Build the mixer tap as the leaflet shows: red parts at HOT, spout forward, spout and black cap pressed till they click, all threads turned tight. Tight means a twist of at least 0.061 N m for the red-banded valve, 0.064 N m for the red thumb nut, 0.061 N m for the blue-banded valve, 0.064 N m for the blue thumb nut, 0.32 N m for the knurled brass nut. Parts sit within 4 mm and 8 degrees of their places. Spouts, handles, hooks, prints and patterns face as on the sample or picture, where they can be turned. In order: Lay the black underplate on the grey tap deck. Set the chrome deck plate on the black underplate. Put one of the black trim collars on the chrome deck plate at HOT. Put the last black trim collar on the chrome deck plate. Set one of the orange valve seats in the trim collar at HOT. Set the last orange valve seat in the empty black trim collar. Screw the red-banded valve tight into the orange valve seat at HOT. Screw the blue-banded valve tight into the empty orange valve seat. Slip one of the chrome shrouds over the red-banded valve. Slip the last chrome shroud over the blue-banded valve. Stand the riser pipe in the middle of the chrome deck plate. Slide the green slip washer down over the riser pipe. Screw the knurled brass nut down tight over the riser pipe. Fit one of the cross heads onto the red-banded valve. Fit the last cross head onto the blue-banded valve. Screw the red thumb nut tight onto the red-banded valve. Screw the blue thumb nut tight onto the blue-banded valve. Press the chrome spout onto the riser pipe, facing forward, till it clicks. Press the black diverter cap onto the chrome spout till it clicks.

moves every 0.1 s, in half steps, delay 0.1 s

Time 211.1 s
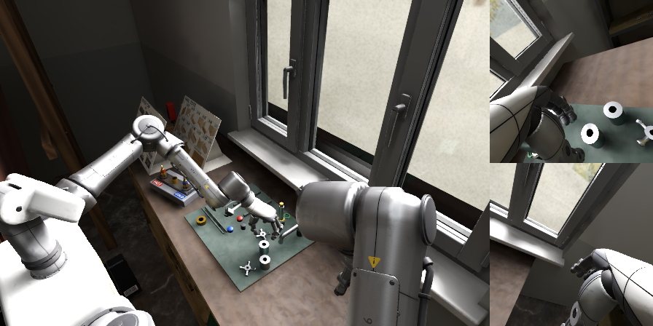C535 R548618328500600501596500527104t509490633i525612635m507613635r489613631e504608247 L506708433500600500402500520048t513481634i526417636m507416636r489457571e408621472

L493530477
L495530485
L496530493
L496526497
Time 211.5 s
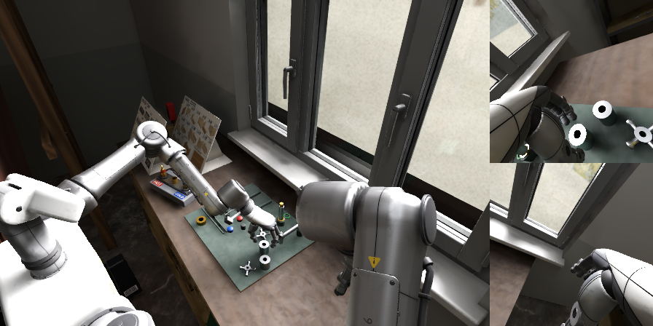C535 R548618328500600501596500527104t509490633i525612635m507613635r489613631e504608247 L505715429500600500402500521048t513481634i526417636m507416636r489457571e409629473

L497514499
L497504499
hold
hold
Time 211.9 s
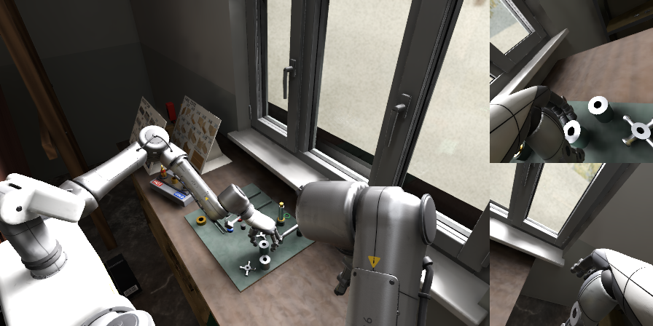C535 R548618328500600501596500527104t509490633i525612635m507613635r489613631e504608247 L505718428500600500402500521048t513481634i526417636m507416636r489457571e410631473

Lt500497500i500503500m500503500
Lt501494500i500506500m500506500
Li500506500
Lt501496500i500506500m500506500
Lt501496500i500506500m500506500
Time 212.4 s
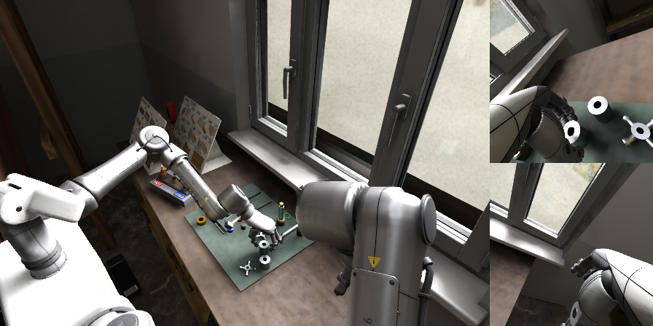C535 R548618328500600501596500527104t509490633i525612635m507613635r489613631e504608247 L505718428500600500402500521037t514476634i526423636m507422636r489457571e410631473

Li500506499m500506499
Lt500499500i500507499m500506499
Lt500497499i499502499m500502499
Lt501492498i499502499m500502499r500500498
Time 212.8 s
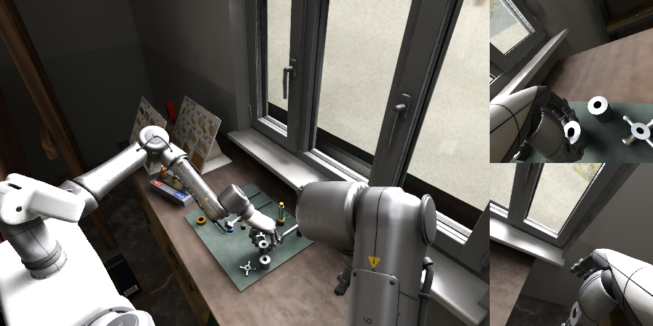C535 R548618328500600501596500527104t509490633i525612635m507613635r489613631e504608247 L505718428500600500402500521032t514476634i526429635m507428635r489457571e410631473

Lt501486497i499503499m500503498r500500497
Lt501487497i499505499m500505498r500500497
Lt501489498i499506499r500500497
Lt500490498r500500497
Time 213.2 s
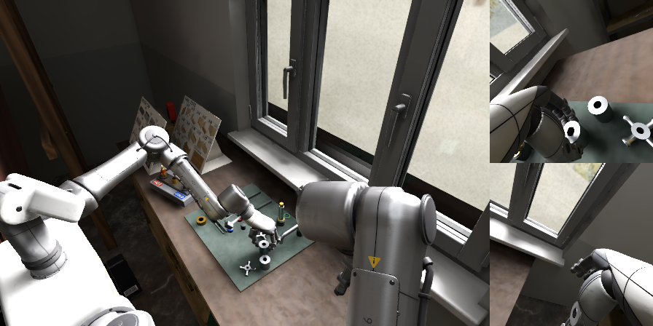C535 R548618328500600501596500527104t509490633i525612635m507613635r489613631e504608247 L505718428500600500402500521030t515473634i526427635m507427635r489457568e410631473

Lt500490498r500500497
Lt500490498r500499497
L496496502t500490498r500499497
L496486502t500490498r500499497
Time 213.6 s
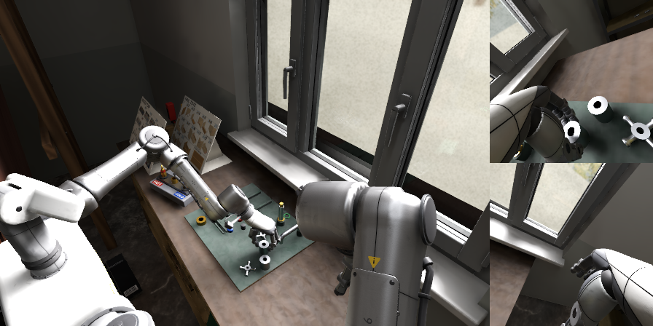C535 R548618328500600501596500527104t509490633i525612635m507613635r489613631e504608247 L505718428500600500402500521030t515474634i526428635m507427635r489456564e409631473

L496474500t500489498
L489458505500496500500t500489498r500499498e493464499
L477450516500494500500t500489498e477460507
L450460534500488500500t500489498r500498499e451470522
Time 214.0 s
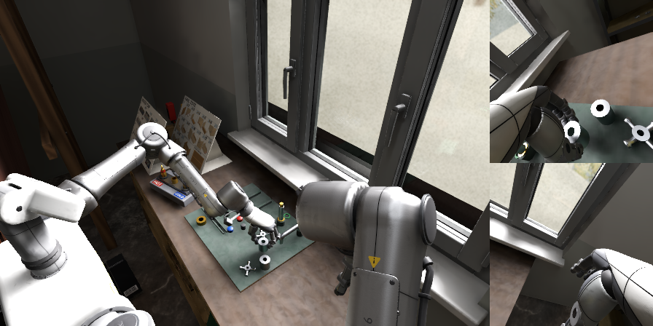C535 R548618328500600501596500527104t509490633i525612635m507613635r489613631e504608246 L504711430500600500402500519030t515474634i526428635m507427635r489455561e406624474

L425476551500482500500t500489498e426484535
L413482559500480500500t500489498e412496539
L411484558500480500500t500489498e410496534
L412484557500480500500t500489498e409492528
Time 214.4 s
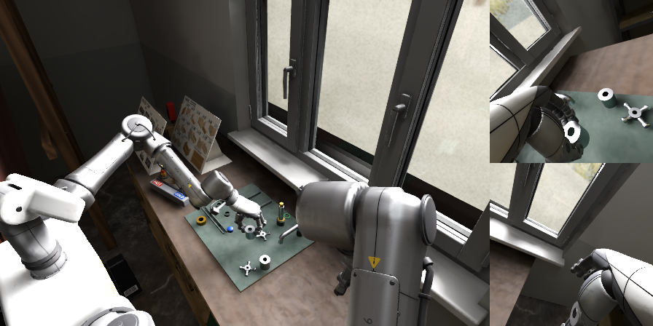C535 R548618328500600501596500527104t509490633i525612635m507613635r489613631e504608247 L486706442501600500400501504030t515474634i526428635m507427635r489453560e387622482

L414486556501478502500t500489498e411486520
L412484557501478502500t500489498
L413484559499480503500t500489498
L413484559498480501500t500489498
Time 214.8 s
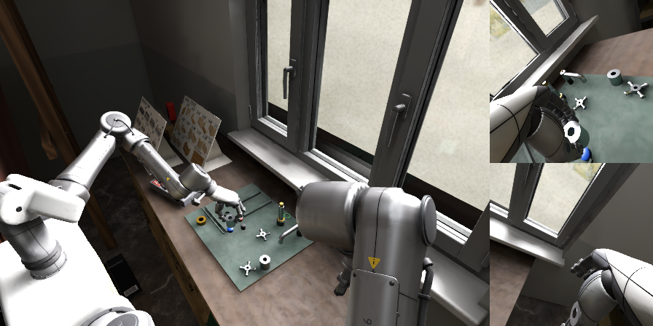C535 R548618328499600501596500527104t509490633i525612635m507613635r489613631e504608247 L468702454501600500401501488030t515474634i526428635m507427635r489453560e366620486

L411484560500478500500t500489498
L411484558501478502500t500489498e409484492
L412484557501480502500t500489498e408478486
L412484557501480502500t500489497
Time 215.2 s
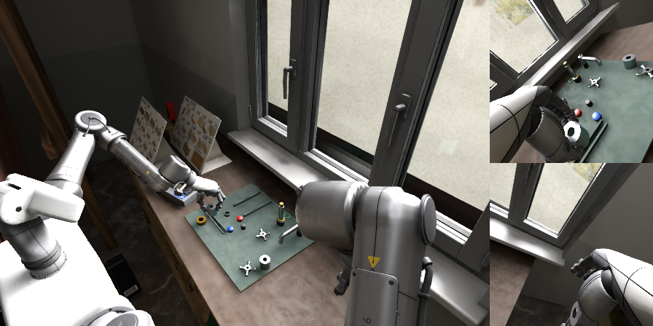C535 R548618328500600501596500527104t509490633i525612635m507613635r489613631e504608246 L451699466501600500403501474030t515474634i526428635m507427635r489453560e344617485

L415484558499480503500t500489497
L414484561499478503500t500489497
L416484560500478500500t500489498m499505499
L418482563500480500500t500489498
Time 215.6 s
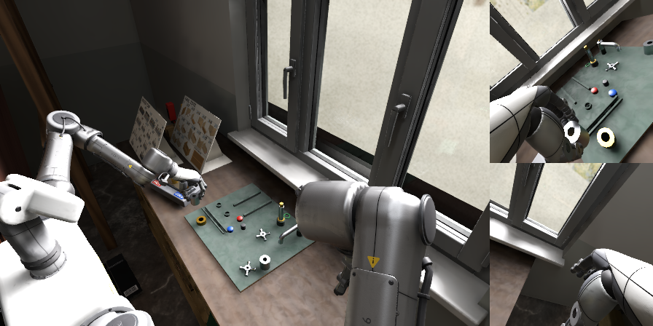C535 R548618328500600501596500527104t509490633i525612635m507613635r489613631e504608247 L430696480501600500410501457030t515474634i526428635m507427635r489453560e323616478

L423482570501480502500t500489498
L430482575501478502500t500489498
L436484579500478500500t500489498e457490472
L440484581500480500500t499489498
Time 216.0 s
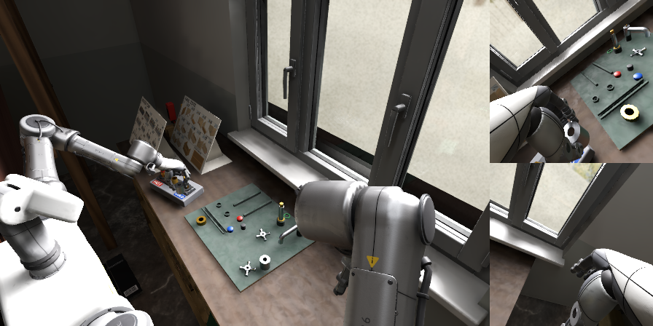C535 R548618328500600501596500527104t509490633i525612635m507613635r489613631e504608247 L417692494501600500417500445030t515474634i526428635m506427635r489453560e309614471

L443482582501480502500t499489498
L444482584501480502500t499489497
L443482587501480502500t499489497
L444482584503480501500t499489497
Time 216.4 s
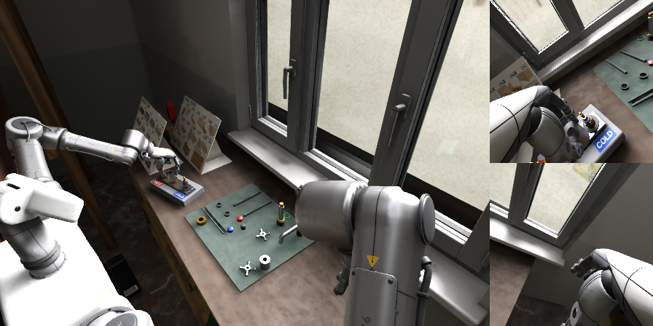C535 R548618328500600501596500527104t509490633i525612635m507613635r489613631e504608247 L404689513500600499426500433030t515473634i526428635m506427635r489453560e304614467

L443482582502478499500t499490498
L444482581500478500500t499490498
L450486574501482502500t499490498
L464500554503488501500t499489498
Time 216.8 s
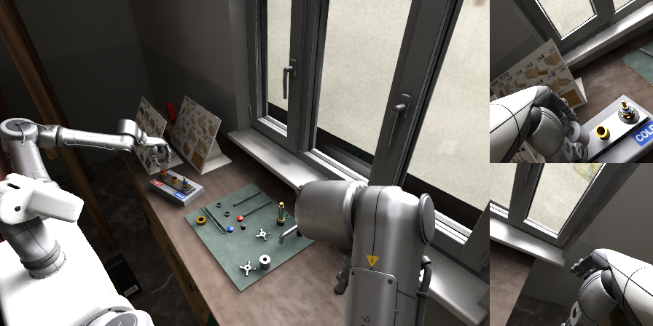C535 R547618328500600501596500527104t509490633i525612635m507613635r489613631e504608247 L392686532501600499437500422030t515474634i526428635m506427635r489453560e302614466

L479512530503492501500t499489498
L490510512t499489498
Lt498489498
Lt498489498
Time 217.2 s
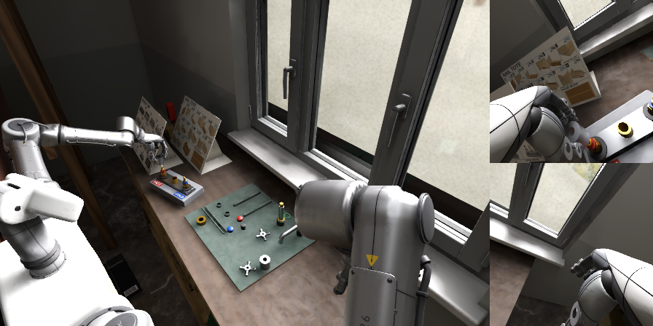C535 R548618328500600501596500527104t509490633i525612635m507613635r489613631e504608247 L388688538500600500441500419030t515474634i526428635m506427635r489453560e303614467

Lt498489498
L499500498t498489497
Lt498489497
L501508497t498489497
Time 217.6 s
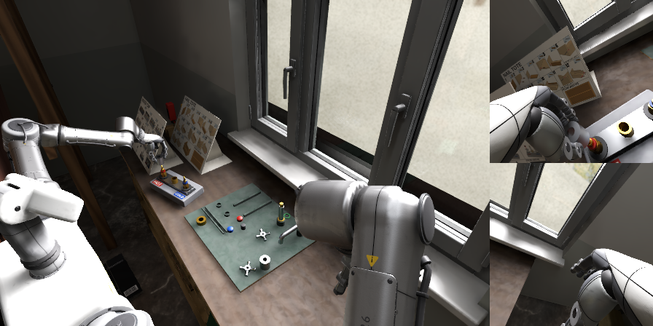C535 R548618328500600501596500527104t509490633i525612635m507613635r489613631e504608247 L388688538500600500441500419030t515473634i526428635m506427635r489453560e303615467

L502522495498500501500t498489498
L502534495t498489498
L501534497t498489498
L499532498499500498500t498489497
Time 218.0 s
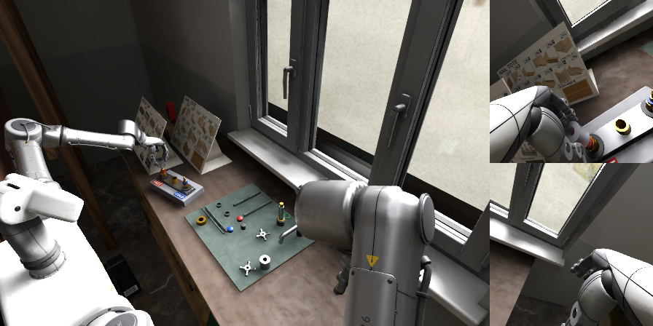C535 R548618328500600501596500527104t509490633i525612635m507613635r489613631e504608247 L389694537500600499441499419030t515474634i526428635m506427635r489453560e304616468

L499524498t498489497e510498506
L499520498t497489497
L499518498t497489498
L496520497t497489498
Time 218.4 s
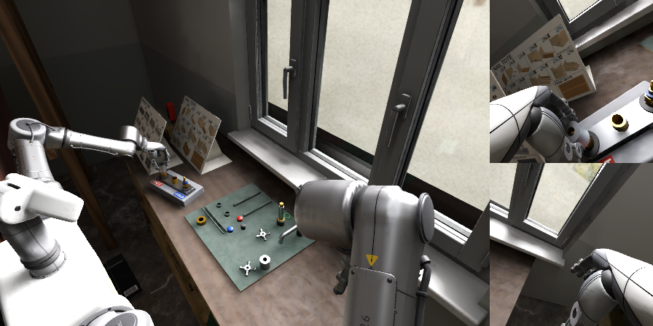C535 R548618328500600501596500527104t509490633i525612635m507613635r489613631e504608247 L389699537500600499441499419030t515473634i526428635m506427635r489453560e306616469

L499520498t497489498
L499520498t497489497
L499520498t497489497
L499514498t497489497
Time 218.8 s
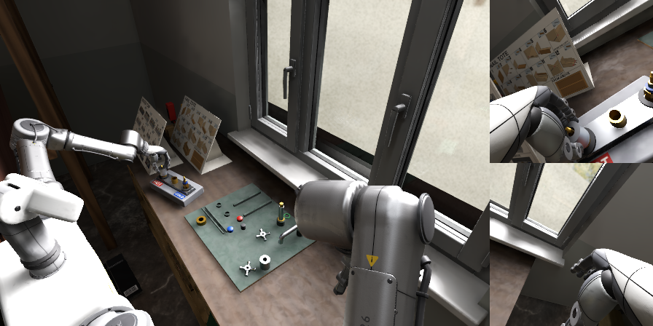C535 R548618328500600501596500527104t509490633i525612635m507613635r489613631e504608247 L389705537500600498441499419030t515473634i526428635m506427635r489453560e307617471

L499506498t497489498m501504499
Lt497489498
Lt497489498
Lt497489497
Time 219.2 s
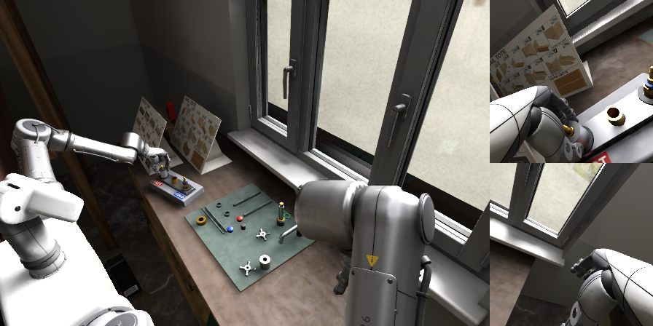C535 R548618328500600501596500527104t509490633i525612635m507613635r489613631e504608247 L389706537500600499441499419030t515474634i526428635m507427636r489453560e307617471

Lt498495498i500503499m500502499
Lt500501500i499500500m499500500
Li500499500m500499500
Li500499500
Lt500499500i500499500m500499500
Lt500501500i500498500m500498500
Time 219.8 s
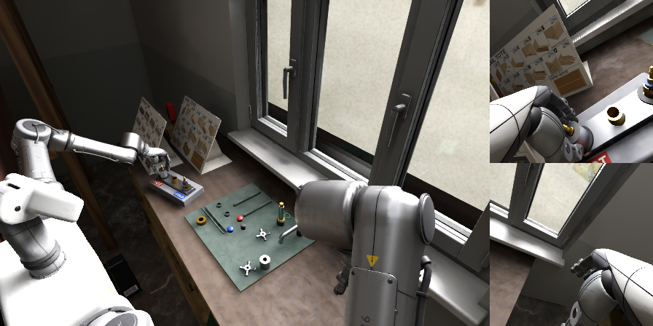C535 R548618328500600501596500527104t509490633i525612635m507613635r489613631e504608247 L389706537500600499441499419033t514475634i526426635m507425636r489453560e307617471

Lt499505500i500495500m500494500
Lt499508500i500491500m500491500r500502505
Lt499506500m500493500r500503507
Lt500502500m500497500r500503507
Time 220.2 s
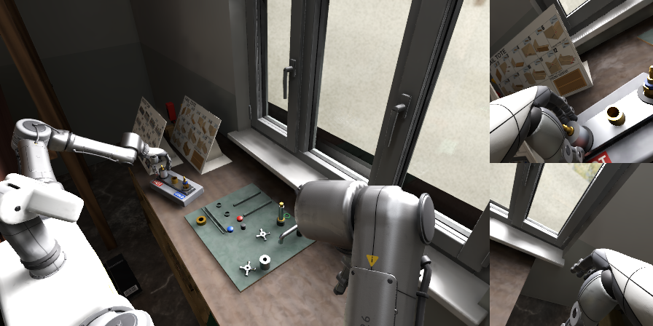C535 R548618328500600501596500527104t509490633i525612635m507613635r489613631e504608247 L389706537500600499441499419049t513482634i526418636m507417636r489456566e307618471

Lr500501506
hold
hold
L499496498r500500501
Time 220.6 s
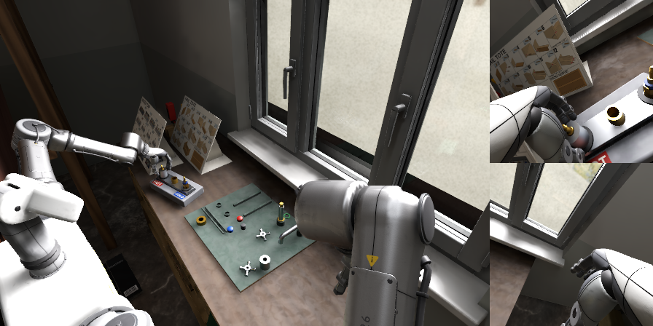C535 R548618328500600501596500527104t509490633i525612635m507613635r489613631e504608247 L389706537500600499441499419049t513482634i526417636m507417636r489456571e307617471

L499484498
L499462498
L504438494
L513418482500504500500
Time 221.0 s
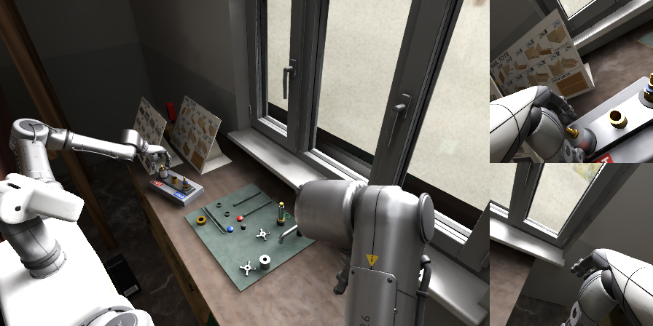C535 R547618328500600500596500527104t509490633i525612635m507613635r489613631e504608247 L389696536500600499441499419049t513482634i526417636m507417636r489457571e305616469

L530422467500510500500
L551446445500516500500
L566474431500518500500
L572498426501520502500
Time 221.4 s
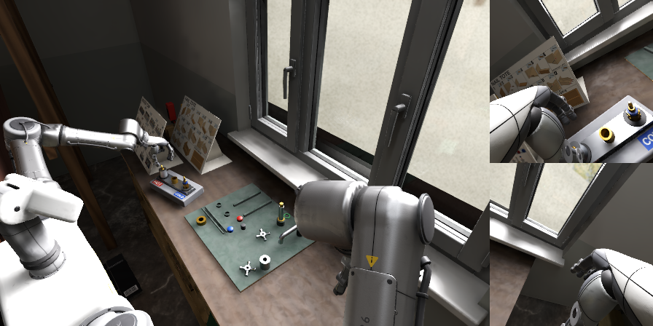C535 R548618328500600501596500527104t509490633i525612635m507613635r489613631e504608247 L401687524500600499432500427049t513482634i526417636m507417636r489457571e305614468

L573510423498522501500e535492521
L573512421497522499500
L573510423499522498500
L573512423500522500500
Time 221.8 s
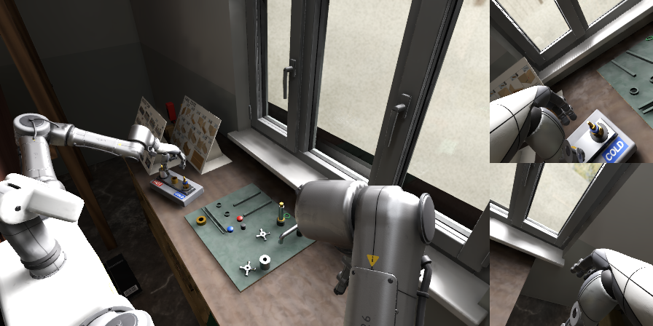C535 R548618328500600501596500527104t509490633i525612635m507613635r489613631e504608247 L416689510500600499422499438049t513482634i526417636m507417636r489457571e313613473

L573512423500522500500
L573512423499522498500e558500527
L573512423499522498500e563498527
L573510421499522498500e569502526
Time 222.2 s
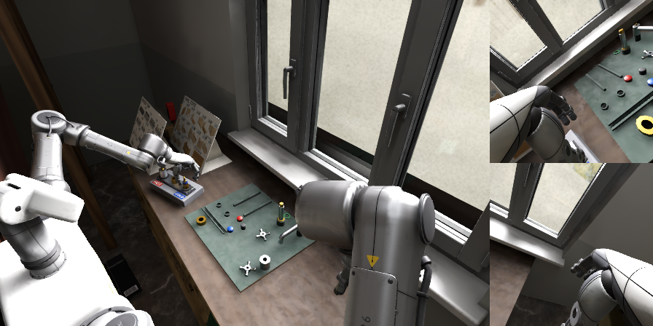C535 R548618328500600501596500527104t509490633i525612635m507613635r489613631e504608247 L432692493499600499412499452049t513482634i526417636m507417636r489457571e325613479

L571512422499522498500e571506525
L572512424499522498500e579510523
L573512423500522500500e580508522
L573512423500522500500e589510518
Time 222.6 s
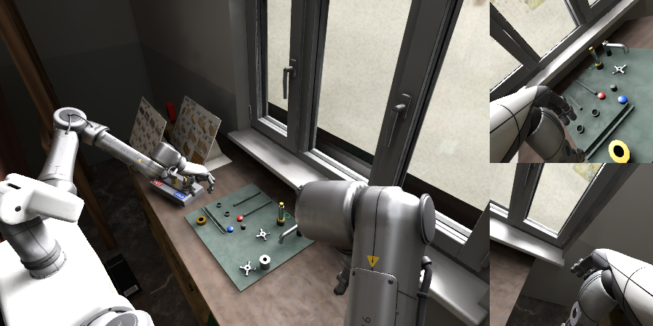C535 R548618328500600501596500527104t509490633i525612635m507613635r489613631e504608247 L449695476499600500406499467049t513482634i526417636m507417636r489457571e342614484

L573510423499520498500e589512513
L572510424499520498500e589512509
L570510425501522497500e591512504
L572510424501522497500e593512498
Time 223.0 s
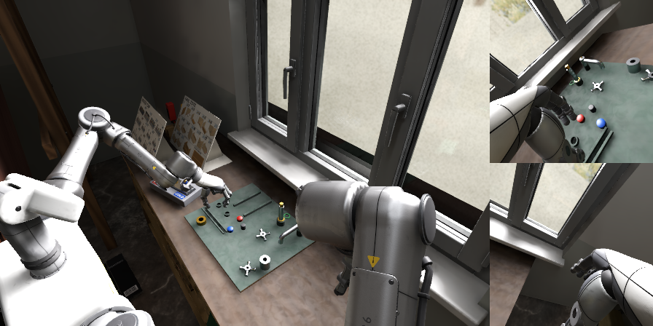C535 R548618328500600501596500527104t509490633i525612635m507613635r489613631e504608246 L467698457499600500401499485049t513482634i526417636m507417636r489457571e362616486

L572510424499522498500e595514493
L572510424499522498500e593516489
L572510424499522498500e594512482
L570512425499522498500e592516479
